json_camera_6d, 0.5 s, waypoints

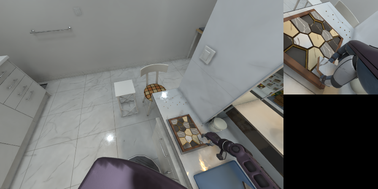R 430 312 644, 0 60 80, -28 -77 58, 20, tips 13 17 104, 13 62 106, 5 38 54, -9 35 48, -18 35 43. Base. Camera 767, 0 -62 -79
{"arm": {"position": [0.430, 0.312, 0.644], "rotation": [-0.961, 0.221, -0.169, -0.278, -0.767, 0.579], "gripper": 0.020, "thumb": [0.013, 0.017, 0.104], "index": [0.013, 0.062, 0.106], "middle": [0.005, 0.038, 0.054], "ring": [-0.009, 0.035, 0.048], "little": [-0.018, 0.035, 0.043]}, "base": [0.000, 0.000, 0.000]}

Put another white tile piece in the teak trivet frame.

{"arm": {"position": [0.351, 0.270, 0.676], "rotation": [-0.570, 0.646, -0.507, -0.821, -0.461, 0.336], "gripper": 0.006, "thumb": [0.014, 0.023, 0.103], "index": [0.014, 0.055, 0.104], "middle": [0.005, 0.038, 0.054], "ring": [-0.008, 0.035, 0.048], "little": [-0.017, 0.033, 0.045]}, "base": [0.000, 0.000, 0.001]}
